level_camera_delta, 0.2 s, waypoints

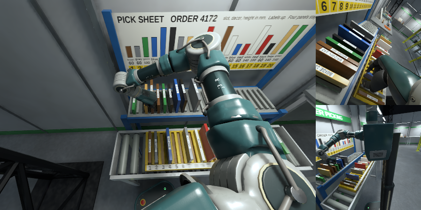R -45 514 405, -1 99 11, 100 0 4, 14, tips 15 26 124, 15 68 125, 6 44 74, -10 40 66, -22 39 59. Base. Head -26 52. Camera 1573, 0 79 61, 100 0 0

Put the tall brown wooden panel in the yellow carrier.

R503491590502501496501t500500500i500501500m501499498r500500499l500500500 B500499500 E501499
